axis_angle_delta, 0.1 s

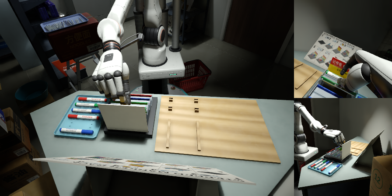R 658 -136 136, 45 18 -87, 89 -16 43, 4, tips 21 48 176, 23 83 178, 9 64 92, -15 60 82, -31 59 74. Base. Camera 1128 -48 593, -73 -2 -69, 4 100 -7

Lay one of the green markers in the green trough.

position: 0.0 0.0 0.0; gripper: 0.4; thumb: 0.0 0.0 0.0; index: 0.0 0.2 0.0; middle: 0.0 0.0 0.3; ring: 0.0 -0.2 0.4; little: 0.0 0.0 0.3
base: 0.0 0.0 0.0
